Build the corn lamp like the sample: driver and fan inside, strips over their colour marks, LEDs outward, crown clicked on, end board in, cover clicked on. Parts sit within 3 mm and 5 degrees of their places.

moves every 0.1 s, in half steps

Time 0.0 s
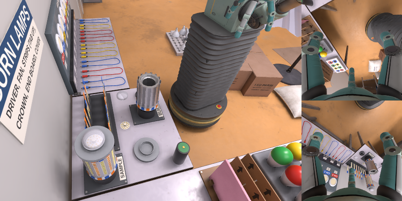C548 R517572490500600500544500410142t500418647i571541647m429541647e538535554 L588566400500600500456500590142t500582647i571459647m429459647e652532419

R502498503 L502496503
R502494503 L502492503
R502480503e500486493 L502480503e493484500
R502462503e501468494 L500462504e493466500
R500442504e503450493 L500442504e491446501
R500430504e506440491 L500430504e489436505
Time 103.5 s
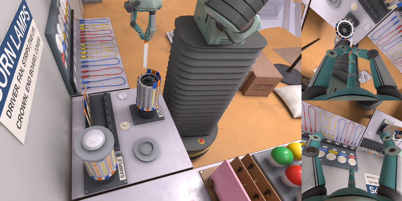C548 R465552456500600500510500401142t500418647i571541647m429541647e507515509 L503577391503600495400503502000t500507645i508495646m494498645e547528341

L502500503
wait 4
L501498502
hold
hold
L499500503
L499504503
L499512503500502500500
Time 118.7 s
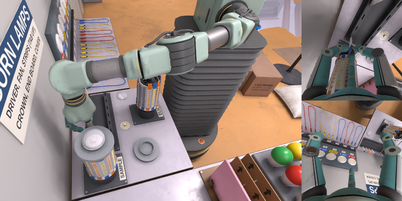C548 R465552457500600500510500401142t500418647i571541647m429541647e507515509 L456635332500600500523500597019t500517646i515491646m485491646e525563346

L503498505
hold
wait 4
L505496504
hold
hold
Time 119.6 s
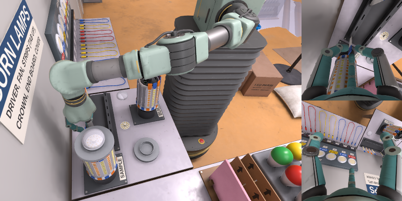C548 R465552457500600500510500401142t500418647i571541647m429541647e507515509 L456635332500600500523500597019t500517646i515491646m485491646e525563346

hold
L506496501t500496500i497502500m504502500
L504498500
Lt500496500i496502500m504503500
Lt500496500i496502500m504503500
Lt500496500i496502500m504503500
Lt500496500i496502500m504502500
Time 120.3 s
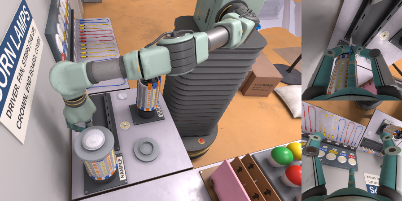C548 R465552457500600500510500401142t500418647i571541647m429541647e507515509 L456635332500600500523500597008t500511646i511494646m490494647e525563346

L504488502t500496500i496502500m504502500
L504476502i501500500m505502500
L505452504t500497498i495503497m505503497
L507432507500496500500t500492495i488508492m511506492
L522416527500476500500t500487492i480512487m516509488
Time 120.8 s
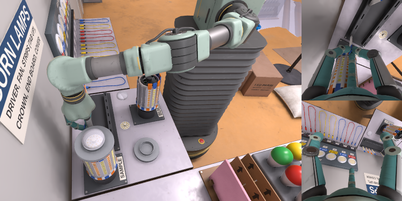C548 R465552456500600500510500401142t500418647i571541647m429541647e507515509 L456630332500600500523500597002t500508646i509495646m494497646e525560346

L538412549498454501500t500487492i481511487m516508488
L556412569498428501500i482510488m516509489
L562414579499412503500
L567416583499402503500
L566418586499398503500m516508489
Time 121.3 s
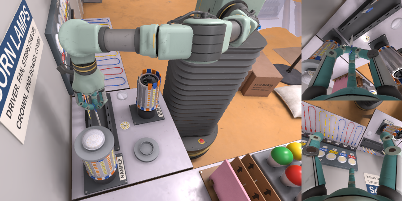C548 R465552457500600500510500401142t500418647i571541647m429541647e507515509 L465613344499600499477501597000t500507645i508495646m494498645e537547339

L567420588498398501500
L566420586498396501500
L567422588499396498500
L568422585499396498500
L567422588499398498500
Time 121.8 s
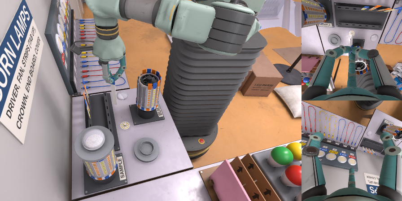C548 R465552457500600500510500401142t500418647i571541647m429541647e507515509 L478598361499600497419501558000t500507645i508495646m494498645e545539337

L566420586497398499500
L566420586497398499500e505456518
L566422586499398498500e502456522
L565426584499402498500
L562434579499410498500
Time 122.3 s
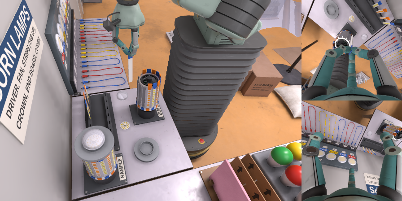C548 R465552457500600500510500401142t500418647i571541647m429541647e507515509 L492582378502600496400502491000t500507645i508495646m494498645e547530339

L552452567498430497500
L539472551499452498500
L525490532
L512500516502488499500
hold
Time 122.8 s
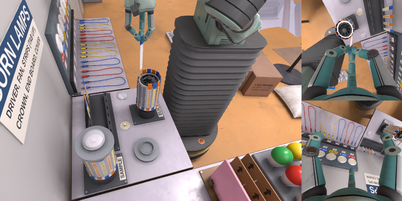C548 R465552457500600500510500401142t500418647i571541647m429541647e507515509 L499577388504600496409502459000t500507645i508495646m494498645e547527342

L502502503
hold
hold
hold
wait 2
L501500502
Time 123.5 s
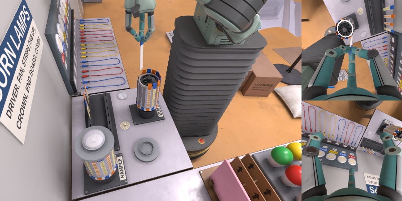C548 R465552457500600500510500401142t500418647i571541647m429541647e507515509 L499577388505600497409503458000t500507645i508495646m494498645e546528341

hold
hold
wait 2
L501500502
L502502499499500503500
L502510499
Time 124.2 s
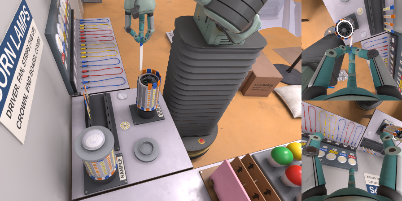C548 R465552457500600500510500401142t500418647i571541647m429541647e507515509 L499578388504600497409502458000t500507645i508495646m494498645e546528341

L503520501
L502530503
L502538503
L502546503
L502558503
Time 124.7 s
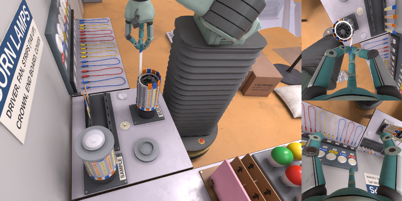C548 R465552457500600500510500401142t500418647i571541647m429541647e507515509 L499585388504600497409502458000t500507645i508495646m494498645e546532340

L502572503
L501586502
L501594502
L504596502
L504586502
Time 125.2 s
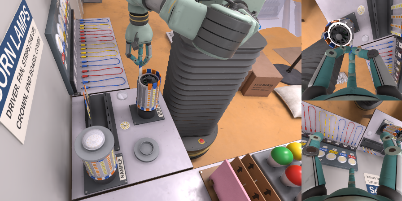C548 R465552457500600500510500401142t500418647i571541647m429541647e507515509 L499604388504600497409502458000t500507645i508495646m494498645e543542337

L504572502
L502552503
L502536503
L501520502
hold
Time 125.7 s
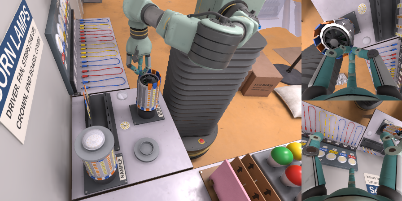C548 R465552457500600500510500401142t500418647i571541647m429541647e507515509 L499613388504600497409502458000t500507645i508495646m494498645e541548336

L501502502
hold
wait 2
Lt500491495i487508491m512507492
L504498502t500497499i495503498m504502498
Lt500501500i501500500m499500500
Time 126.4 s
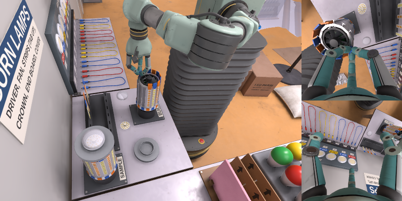C548 R465552457500600500510500401142t500418647i571541647m429541647e507515509 L499614388504600497409502458001t500508645i509495646m494497645e541548336

Lt500502500i502499500m498499500
Lt500503499i502499499m497498499
L502498503t500504500i503498500m497498500
Lt500507501i506497500m493495501
Li504498500
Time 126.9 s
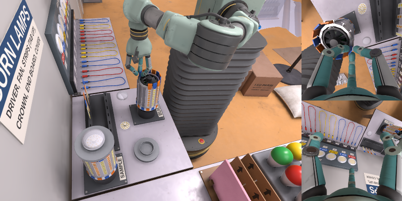C548 R465552457500600500510500401142t500418647i571541647m429541647e507515509 L499614388504600497409502458013t500514646i514492646m488494646e541549335

Lt500505501
L501494502i501499500
L501486502m499499500
L501472502m499499500
L499458503
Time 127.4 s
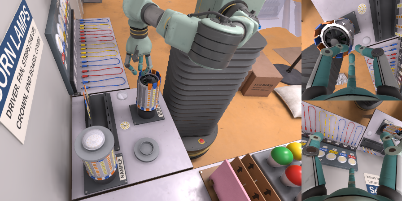C548 R465552457500600500510500401142t500418647i571541647m429541647e507515509 L499612388504600497409502458020t500518647i515491646m485491646e541548336

L482458505500502500500
L452470507
L417494510501506502500e449488542
L385520513501508502500
L368538515502510503500
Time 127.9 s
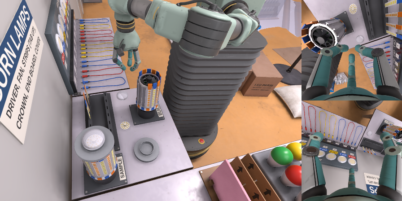C548 R465552457500600500510500401142t500418647i571541647m429541647e507515509 L485609389503600497408502461020t500518646i515491646m485491646e536545341

L360550515502510503500
L360554515502510503500
L362556514502510503500
L365558515502510506500
L369558514502510506500
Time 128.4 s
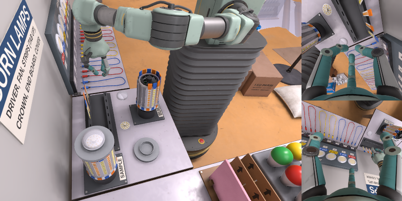C548 R465552457500600500510500401142t500418647i571541647m429541647e507515509 L456621391502600499405502467020t500518647i515491646m485491646e518551356

L381558514502510506500
L398556510502508503500
L425552509
L457548506
L483538504
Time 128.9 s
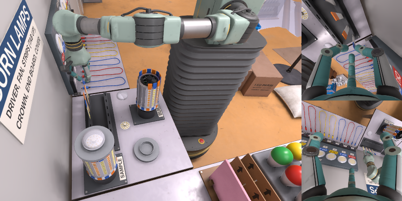C548 R465552457500600500510500401142t500418647i571541647m429541647e507515509 L438632393501600500404501472020t500518647i515491646m485491646e506562374

L498524501
L503510501
L503504501
hold
hold
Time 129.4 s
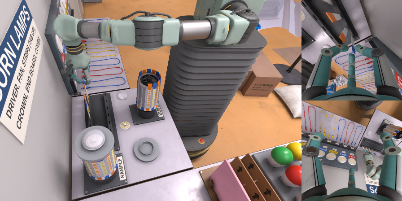C548 R465552457500600500510500401142t500418647i571541647m429541647e507515509 L438635393500600500404500472020t500518647i515491646m485491646e506565375

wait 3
L506496501
hold
L506494501
hold
L506496501
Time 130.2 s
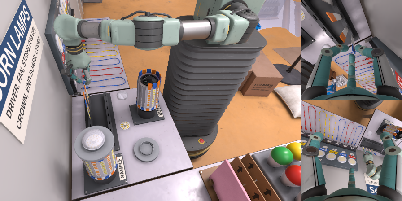C548 R465552457500600500510500401142t500418647i571541647m429541647e507515509 L438635393500600500404500471020t500518647i515491646m485491646e506565375

hold
hold
L502498503t500496500i497502500m503502500
Lt500495500m504502500
L500500504t500495500
Lt500495500i496502500m504502500
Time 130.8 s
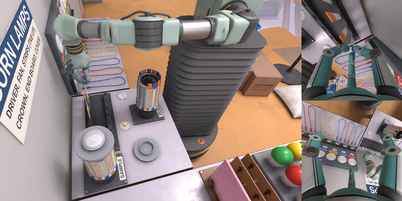C548 R465552457500600500510500401142t500418647i571541647m429541647e507515509 L438635393500600500404500472012t500513647i513493646m488493646e506565375

Lt500495500i497502500m504502500
L504494502t500495500i497502500m504502500
L506486501t500495500i496502500m504503500
L506476501t500499500i499500500m501501500
L504454500498502501500t500494496i493505495m507505495
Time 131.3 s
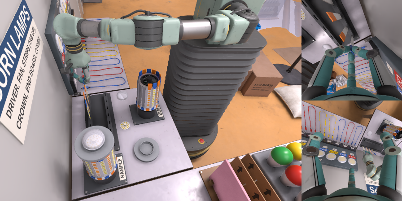C548 R465552457500600500510500401142t500418647i571541647m429541647e507515509 L438634393500600500404500471006t500509648i510493647m491494647e506564375

L509434499500506500500t500488493i486509491m514509490
L531418492498524501500t500484490i483511487m517511487
L559412484500546500500t500485491i485511489m513510490
L581412475499572503500t500485491i487510491m513511491
L594414469501588502500t500489494i491507494m507508495
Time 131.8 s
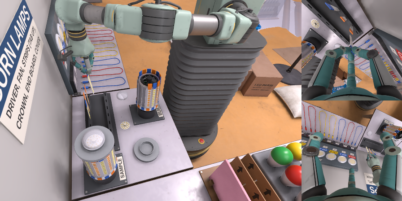C548 R465552457500600500510500401142t500418647i571541647m429541647e507515509 L446618390499600500400499498000t500508646i506495644m495495645e511553367

L600418467501598502500t500488494i489508493m509509494
L603420468500602500500t500486492i487509491m510510492
L603420468500602500500t500485491i486510490m512511491
L603420468500602500500t500484491
L603422468502602499500i486510490
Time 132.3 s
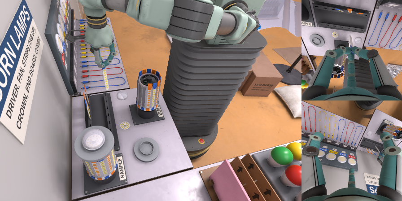C548 R465552457500600500510500401142t500418647i571541647m429541647e507515509 L466602383498600501423498564000t500508646i506495644m495495645e528541349

L603422468502602499500m512512491
L603422468502602499500
L602422466502602499500
L602420466503604501500
L602422466502602499500
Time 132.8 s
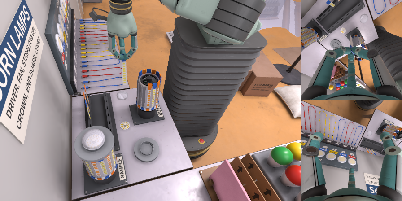C548 R465552457500600500510500401142t500418647i571541647m429541647e507515509 L487587376499600503484496599000t500508646i506495644m495495645e546533339

L598426468502598499500
L593434472502590499500
L578454477502568499500t501485491m511513491
L560472483500546500500
L537492491499524498500
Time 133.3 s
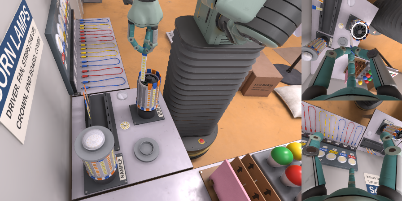C548 R465552457500600500510500401142t500418647i571541647m429541647e507515509 L503577370501600504535496594000t500508646i506495644m494496645e561530332

L518500495499512498500t501489494i491507494m505510495
hold
L502502503t501488493
L502500503t501488493
hold
